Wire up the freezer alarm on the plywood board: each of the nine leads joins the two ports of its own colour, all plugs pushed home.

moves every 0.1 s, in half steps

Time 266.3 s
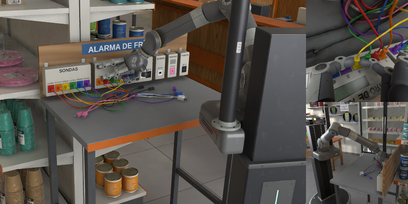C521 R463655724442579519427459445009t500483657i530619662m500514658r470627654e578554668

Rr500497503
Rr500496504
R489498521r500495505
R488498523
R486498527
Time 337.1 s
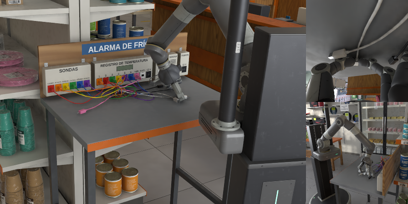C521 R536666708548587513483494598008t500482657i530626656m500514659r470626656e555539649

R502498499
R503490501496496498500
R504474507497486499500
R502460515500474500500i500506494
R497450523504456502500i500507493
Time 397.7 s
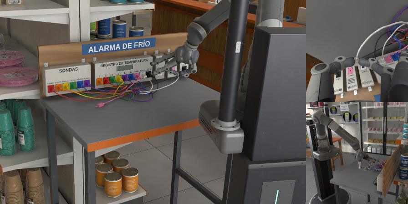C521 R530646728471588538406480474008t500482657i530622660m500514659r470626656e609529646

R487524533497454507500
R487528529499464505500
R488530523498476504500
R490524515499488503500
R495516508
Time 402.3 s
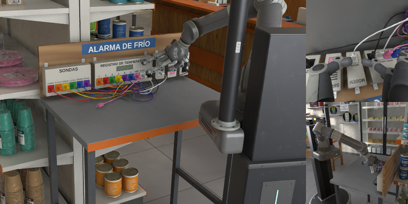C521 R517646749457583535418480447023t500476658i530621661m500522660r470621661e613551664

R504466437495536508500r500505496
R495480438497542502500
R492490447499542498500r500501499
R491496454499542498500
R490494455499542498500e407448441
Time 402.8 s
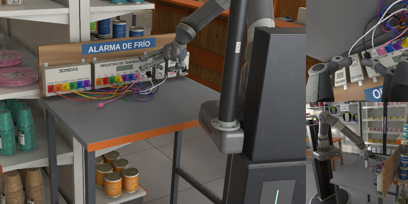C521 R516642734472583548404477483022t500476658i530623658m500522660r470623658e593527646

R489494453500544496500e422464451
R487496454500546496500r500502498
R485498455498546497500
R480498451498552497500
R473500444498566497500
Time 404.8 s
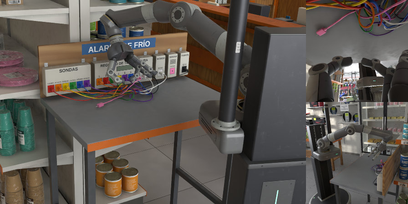C521 R472641680527586457592491538022t500476658i530623658m500522660r470623659e530563649

R438508486497578507500
R433510493500578507500
R432514499500576507500
R434514499500570507500
R450510502501554506500
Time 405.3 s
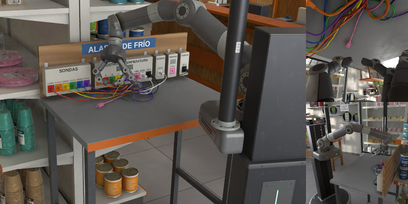C521 R453644677490586451596494471022t500476658i530623658m500522660r470623659e534560651

R466506502500538504500
R483504503500520504500
hold
R500500500501502502500
hold
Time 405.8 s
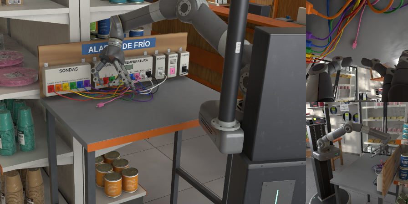C521 R450645678482587453591496458022t500476658i530624658m500522660r470623659e536557650

hold
R499512498
R496524493500502500500e502508508
R490540487500504500500
R487552487501506502500
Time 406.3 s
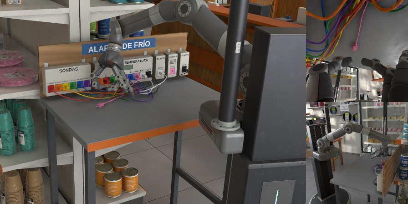C521 R448652676481587454590496456022t500476658i530624658m500522660r470623659e536558651

R489556486500506500500
R493550488500506500500
R494542494
R498534497
R499526498
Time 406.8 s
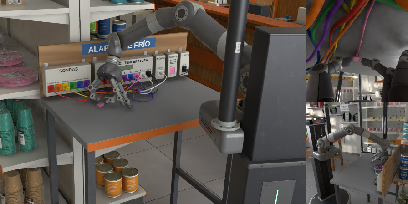C521 R447664673480586454588496453022t500476658i530624658m500522660r470623659e533563652

R502520499
R503514501
R503510501i500499501
hold
Ri500499501
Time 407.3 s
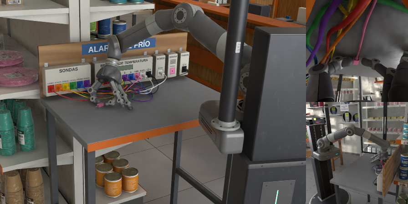C521 R447666673481587454588495453022t500476658i530625657m500522660r470623659e532564652

Ri500498501
hold
Rt500504500i500499501m500496500r500502498
Rt500505500m500495500
Rm500495500
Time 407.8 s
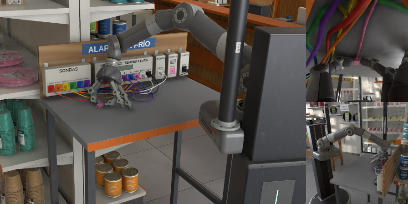C521 R447666673480587454588495453015t500479658i530627655m500518660r470622660e533564652

Rt500504500m500495500
Rt500503500m500495500
Rt500503498i500497503m500493496r500502498
Rt500512493i500494505m500479487r500499500
Rt500520487i500491508m500468476r500496503
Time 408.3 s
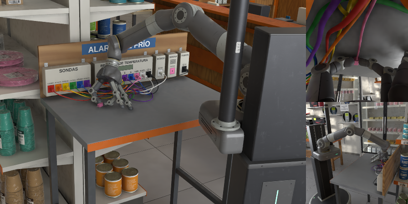C521 R447666673481587454588495453009t500482657i530626656m500514659r470619662e533564653

Rt500522486i500492507m500466475r500494505
Rt500522486r500495504
Rr500496503
Rt500522485r500496503
Rm500466474
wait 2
Rt500522485i500500501r500508494
Rr500509493
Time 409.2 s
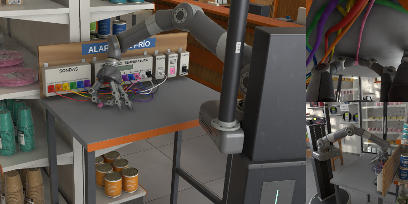C521 R447666673481587454588494453008t500482657i530626656m500514659r470611668e532564652

Rr500509493
Ri500503497r500508493
Ri500507493r500508493
Rr500508493
Ri500504495
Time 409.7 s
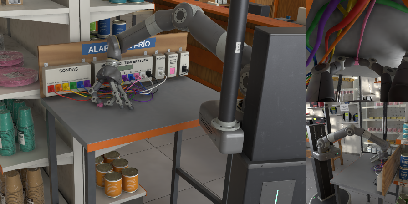C521 R447667673481587454588495453008t500482657i530629652m500514659r470619662e533564653

Ri500496504r500507493
Ri500493507r500505495
hold
Ri500494506r500505495
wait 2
R496498498i500494505
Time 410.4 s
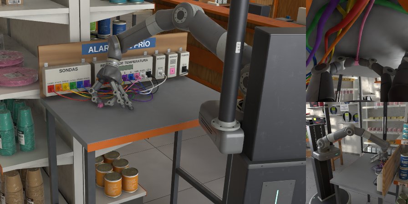C521 R447667673481587454588495453008t500482657i530627654m500514659r470622659e533564653

R496494493
R493486484502496503500
R485480471501492502500i500501500
R481480460499490503500i500501499
R480484451499488503500i500502498
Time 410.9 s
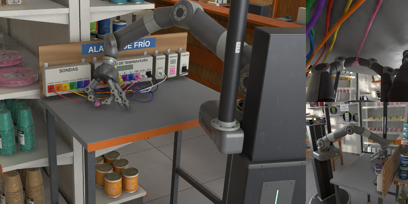C521 R444663666482586453591496459008t500482657i530624657m500514659r470622659e532562650

R481484444500490500500
R480486442500492500500
R480490447500492500500
R485494455500494500500
R490494467500496500500
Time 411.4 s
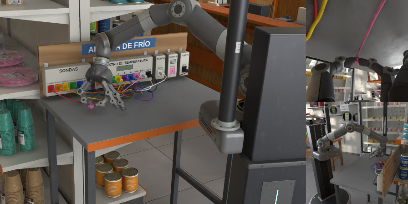C521 R439660652486587452594497466008t500482657i530625656m500514659r470622659e528557644

R493496476
R496498489
hold
R500500500
hold
R502500499500498500500
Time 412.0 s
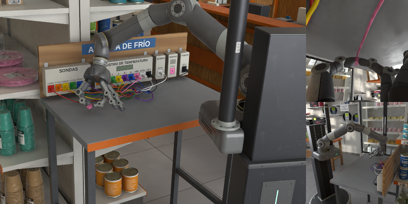C521 R438659650486587452594496466008t500482657i530625656m500514659r470622659e528557643

R501500495
R499500487500498500500
R496498474500494500500e501496497
R497496464500492500500
R498496457500490500500
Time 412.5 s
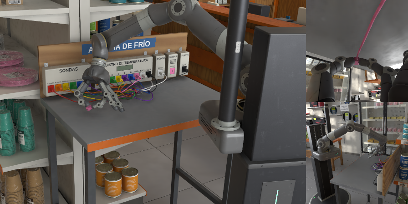C521 R438659645488587451595497470008t500482657i530625656m500514659r470622659e528556642

R495496449500490500500
R493496446500490500500
R497496448500488500500
R498496454500490500500
R496496463500492500500
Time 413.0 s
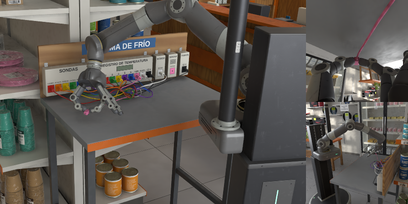C521 R438658631493587450598497480008t500482657i530625656m500514659r470622659e526553637

R497498472500494500500
R498498480500496500500
hold
R501500497
hold
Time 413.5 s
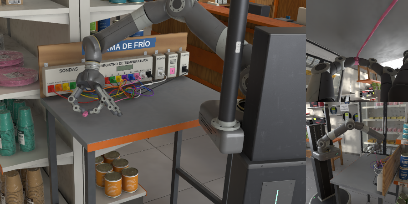C521 R437658627494587450598497483008t500482657i530625656m500514659r470622659e525552635

hold
R513496502500494500500
R530490503500490500500
R552484506500484500500
R573478510500476500500
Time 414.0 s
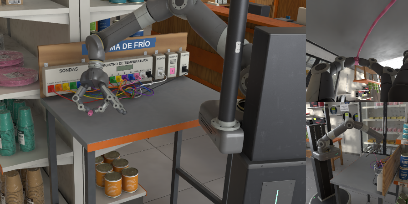C521 R444656628498587450600497491008t500482657i530625656m500514659r470622659e528548636

R588474515499472498500e544464511
R597472519499468498500e547464509
R603474525499464498500e545466506
R602478530501460497500e540470504
R600482538501458497500
